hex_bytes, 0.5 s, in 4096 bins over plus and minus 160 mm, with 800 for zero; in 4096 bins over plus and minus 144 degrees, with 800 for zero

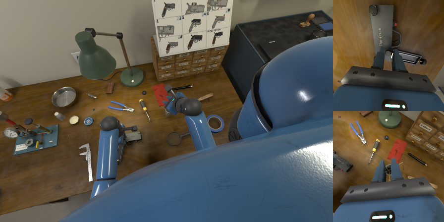R 3 667 400, -41 71 57, 60 -25 76, 19. L -241 834 247, 0 100 0, 0 0 -100, 25. Base. Head -29 63. Camera 872, 0 89 46, 100 0 0

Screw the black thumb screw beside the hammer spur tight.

800800800800800800CC47FD7FC80980180246EBCD800800800800800
